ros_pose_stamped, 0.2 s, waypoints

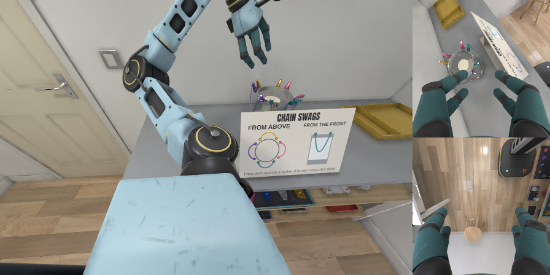R 328 -486 360, 0 0 -100, 0 100 0, 112, tips 19 -66 131, 19 66 131, -19 66 131, -19 -66 131. L 249 533 388, 57 -1 -82, -44 -85 -29, 45, tips 19 31 131, 19 -30 131, -19 -31 131, -19 31 131. Base. Head 86 46. Camera 56 80 515, 5 69 -72, 100 -7 0
right_pose: {position: {x: 0.3280, y: -0.4864, z: 0.3598}, orientation: {x: 0.000, y: -1.000, z: 0.000, w: 0.001}}
right_gripper: {position: 0.1117}
right_thumb: {thumb_x: 0.0186, thumb_y: -0.0658, thumb_z: 0.1312}
right_index: {index_x: 0.0186, index_y: 0.0657, index_z: 0.1312}
right_middle: {middle_x: -0.0186, middle_y: 0.0657, middle_z: 0.1312}
right_ring: {ring_x: -0.0186, ring_y: -0.0657, ring_z: 0.1312}
left_pose: {position: {x: 0.2493, y: 0.5327, z: 0.3882}, orientation: {x: -0.918, y: 0.262, z: -0.287, w: 0.076}}
left_gripper: {position: 0.0447}
left_thumb: {thumb_x: 0.0186, thumb_y: 0.0305, thumb_z: 0.1308}
left_index: {index_x: 0.0186, index_y: -0.0304, index_z: 0.1310}
left_middle: {middle_x: -0.0186, middle_y: -0.0314, middle_z: 0.1306}
left_ring: {ring_x: -0.0186, ring_y: 0.0307, ring_z: 0.1309}
base: {forward: 0.0000, left: 0.0000, turn_left: 0.000}
head: {pan: 1.500, tilt: 0.806}

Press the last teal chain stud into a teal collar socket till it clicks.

finished: true
